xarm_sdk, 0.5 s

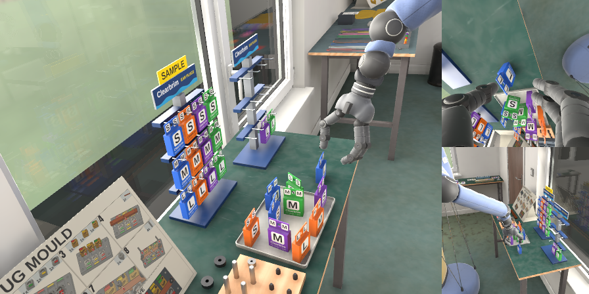R 642 -396 112, 24 30 -92, -94 31 -15, 67, tips 0 -46 177, 15 44 178, -15 44 178. Base. Camera 325 494 692, 56 -65 -50, -80 -59 -13
arm.set_servo_cartesian([642.4, -396.1, 112.1, -171.0, 20.7, -104.9])
arm.set_gripper_position(375)
arm.move_thumb(0.0, -45.5, 176.5)
arm.move_index(15.2, 44.1, 178.0)
arm.move_middle(-15.2, 44.2, 177.9)
base.move(0.0, 0.0, 0.0)

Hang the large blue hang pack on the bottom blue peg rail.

arm.set_servo_cartesian([617.1, -399.3, 85.0, -161.8, 45.7, -122.2])
arm.set_gripper_position(379)
arm.move_thumb(0.0, -45.7, 176.5)
arm.move_index(15.2, 44.8, 177.8)
arm.move_middle(-15.2, 44.6, 177.9)
base.move(-0.1, 0.0, 0.0)
